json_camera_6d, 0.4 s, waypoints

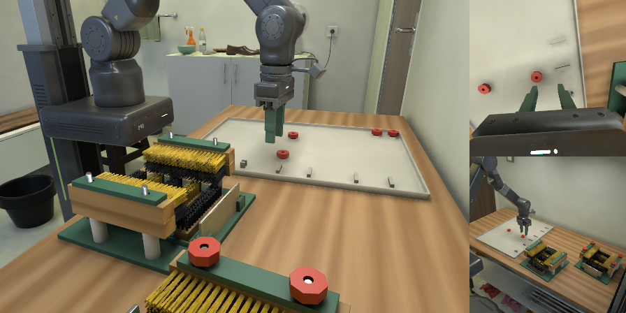R 89 -50 724, 1 92 39, -46 35 -82, 40. Base. Camera 301, -1 -92 -38
{"arm": {"position": [0.089, -0.050, 0.724], "rotation": [0.889, 0.168, -0.426, -0.457, 0.352, -0.817], "gripper": 0.040}, "base": [0.000, 0.000, 0.000]}

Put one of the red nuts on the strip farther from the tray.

{"arm": {"position": [0.113, -0.040, 0.750], "rotation": [0.883, 0.166, -0.439, -0.469, 0.343, -0.814], "gripper": 0.040}, "base": [0.000, 0.000, 0.000]}
